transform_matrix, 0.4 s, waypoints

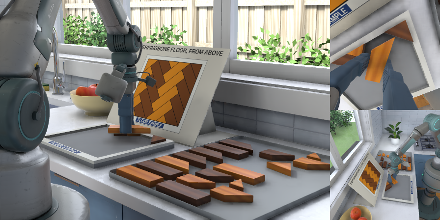R 428 380 53, -1 -1 -100, -53 -85 1, 38. Base. Camera -115 -853 379, 47 86 -20, 88 -48 -1
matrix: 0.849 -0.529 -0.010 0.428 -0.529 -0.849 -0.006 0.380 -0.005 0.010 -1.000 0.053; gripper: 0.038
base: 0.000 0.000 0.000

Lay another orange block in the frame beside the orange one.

matrix: 0.848 -0.529 0.005 0.426 -0.529 -0.848 -0.015 0.382 0.012 0.010 -1.000 0.047; gripper: 0.035
